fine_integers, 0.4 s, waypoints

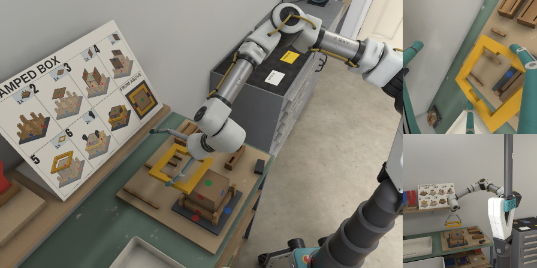R 717 -179 225, 56 -38 -74, -61 42 -67, 175, tips 0 -110 191, 85 51 198, -84 50 199. Base. Camera 665 468 1027, -5 -68 -73, -100 6 1
71730,-17886,22464,-12365,23426,-9033,17490,0,-11049,19056,8545,5112,19799,-8395,4969,19877,0,0,0

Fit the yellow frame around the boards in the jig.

63086,-13769,22624,-12379,23517,-9029,17490,0,-11050,19047,6825,4852,20279,-6649,4707,20334,16,4,-1
